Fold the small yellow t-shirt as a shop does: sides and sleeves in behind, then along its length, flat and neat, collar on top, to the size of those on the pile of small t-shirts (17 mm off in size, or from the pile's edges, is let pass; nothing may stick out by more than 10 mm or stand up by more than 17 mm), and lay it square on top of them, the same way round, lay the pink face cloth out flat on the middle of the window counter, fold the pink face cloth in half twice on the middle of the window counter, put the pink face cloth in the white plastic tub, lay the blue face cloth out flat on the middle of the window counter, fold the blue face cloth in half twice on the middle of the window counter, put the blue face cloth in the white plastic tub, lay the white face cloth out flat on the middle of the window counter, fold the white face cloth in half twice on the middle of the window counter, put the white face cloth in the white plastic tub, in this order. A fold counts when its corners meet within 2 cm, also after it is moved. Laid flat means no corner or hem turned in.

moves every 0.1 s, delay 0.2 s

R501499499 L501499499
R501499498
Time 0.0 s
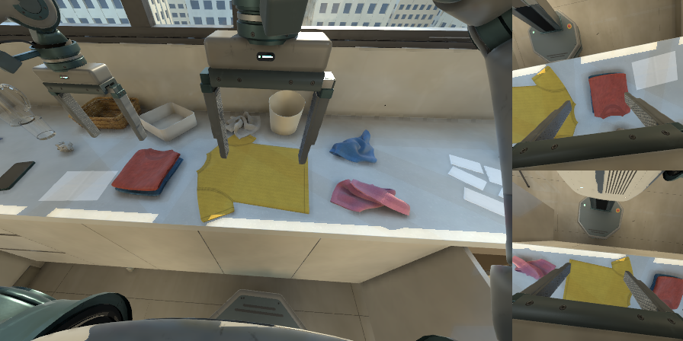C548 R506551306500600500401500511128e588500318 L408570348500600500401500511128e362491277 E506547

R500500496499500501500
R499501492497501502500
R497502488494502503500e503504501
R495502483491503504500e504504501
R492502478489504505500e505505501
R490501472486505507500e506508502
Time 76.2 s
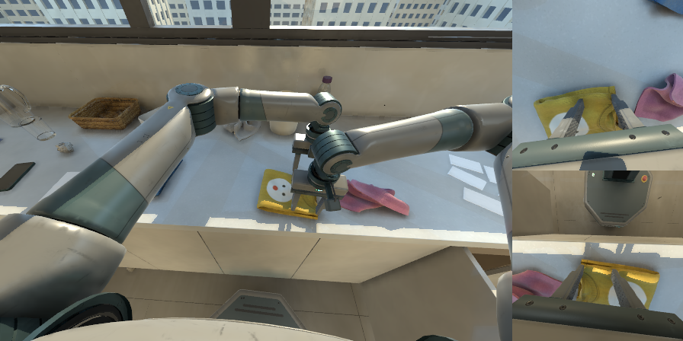C548 R543623319502600509402500518066e625541313 L548623351498600491598500481066e465549345 E506547

R499507499500500500495 L499506499500500500496
L499503499
hold
hold
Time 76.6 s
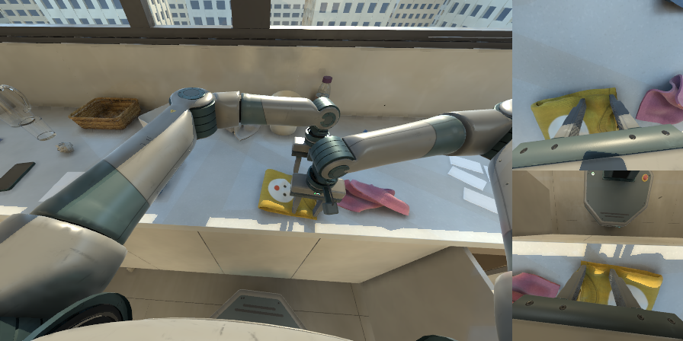C548 R543626319501600509402500518056e625544314 L548626351498600491598500482056e466551345 E506547

R498501500500500500494 L498501499500500499494
R497501500 L497501499
R496501500500500500494 L496501499500500499494
R496501500 L496501500
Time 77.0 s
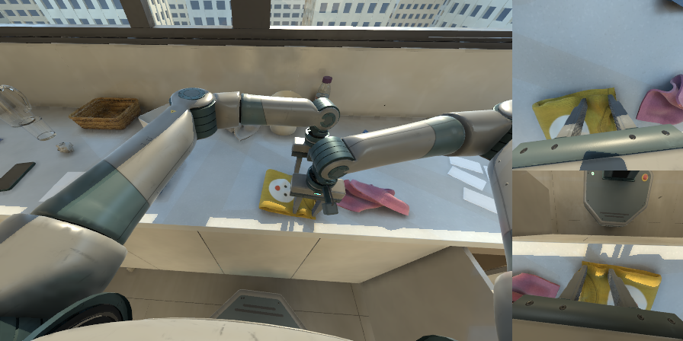C548 R543626319501600509402500518050e625544314 L548626352498600491598500481051e466551345 E506547

R496501500500500500494 L496501500500500500494
R496501500 L495501500
R496501500500500500494 L495501500500500500494
R495501500 L495501500
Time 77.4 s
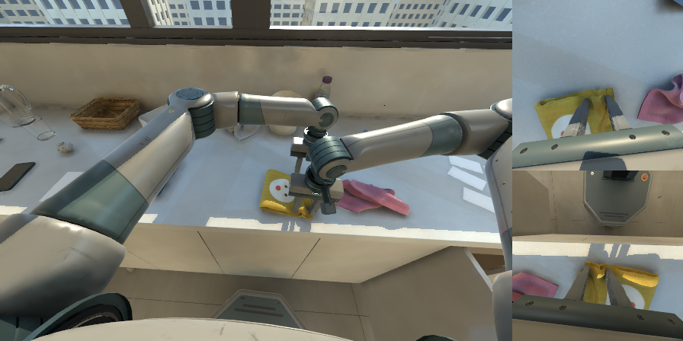C548 R542626320501600509402500518039e624544314 L547626352498600491598500481039e465551345 E506547

R495501500500500500494 L495501500500500500494
R495501500 L495502500
R495501500500500500494 L495502501500500500494
R495501500 L495502501e496498501
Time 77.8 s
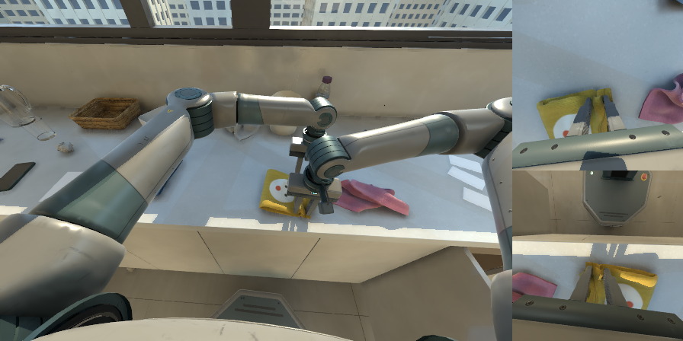C548 R541626320501600509402500519028e623544315 L546626352498600491598500481028e464551345 E506547

R495502500500500500494e495499503 L494502501500500500494e496498502
R495502500 L494501500e496498501
R496502500499500500494 L494502500500500500494e496501501
R496502500 L495502500e496503500
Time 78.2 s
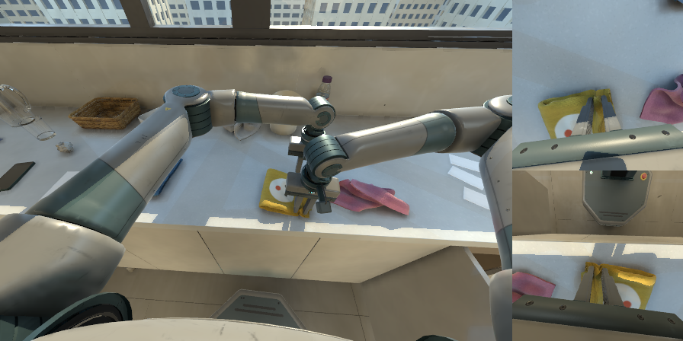C548 R540626320502600509402500519019e621543316 L545626352498600491598500481020e463550345 E506547

R497502499499500500494 L496502500500500500494
R497502499
R498502499500500500496
R498502499
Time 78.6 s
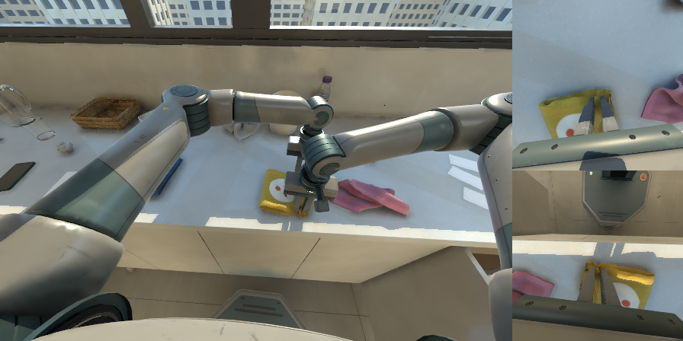C548 R539626321502600509402500519013e620542317 L545626352499600491598500481014e462550346 E506547

R498502499500500501496 L497503500500500500495
hold
R498503498500500500504 L497503500501500501504
hold
hold
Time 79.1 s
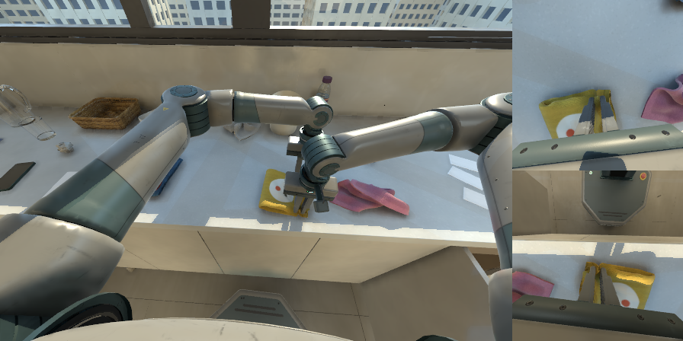C548 R539626321502600509402500519011e620542317 L545626352499600491598499481014e461550346 E506547

R499502499 L497503500500500500500
hold
hold
hold
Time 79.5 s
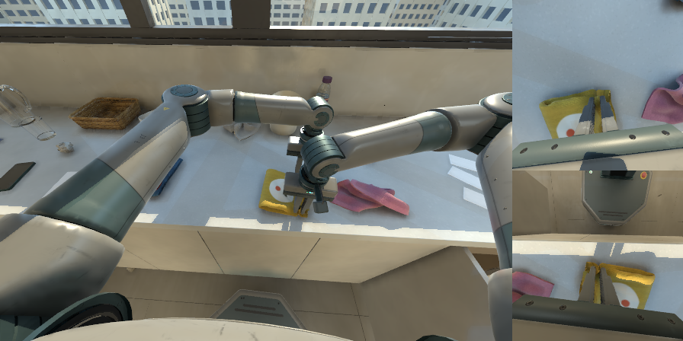C548 R539626321502600509402500519011e620542317 L545626352498600492598500481013e462550346 E506547

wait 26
R498498498 L497498499
R498494498 L497494500
R497488499 L496488500
R497484499499499500504 L496484500500500500504
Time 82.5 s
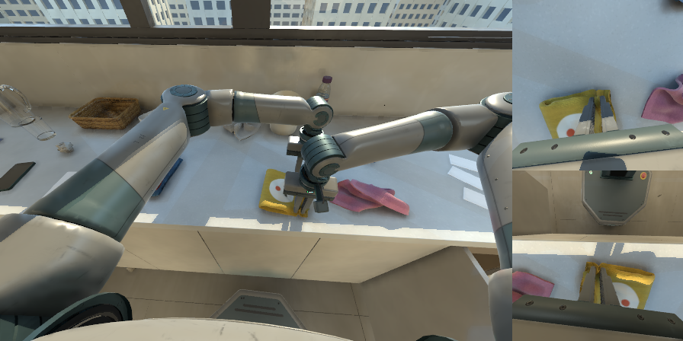C548 R539625321502600509402500519011e620542317 L544625352499600491598500481012e461550346 E506547

R496479499 L496480500
R496477499500500500500 L496477500500500500504
R495477499 L495476499
R494477500 L494477499
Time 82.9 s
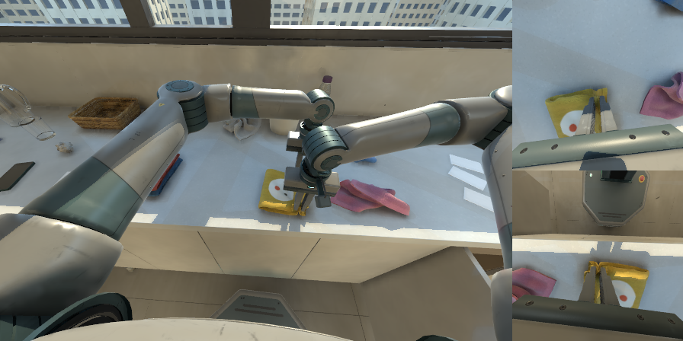C548 R538620320502600508402500518010e620539316 L544620352499600491598500481011e461547345 E506547

R493478500 L493478500
R493480500 L493480500
R493482500 L493482500
R494486500 L494486500
